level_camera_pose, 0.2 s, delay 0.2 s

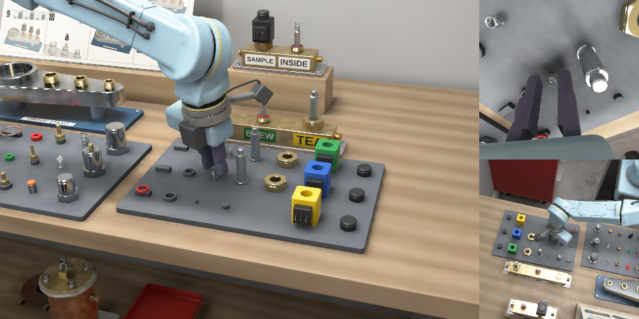R -43 462 814, 12 98 13, 71 0 -71, 19. Camera 496, -1 49 87, 100 3 0
R489616453512598513571500429019

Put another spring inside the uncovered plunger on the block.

R489617454512598513571500429019
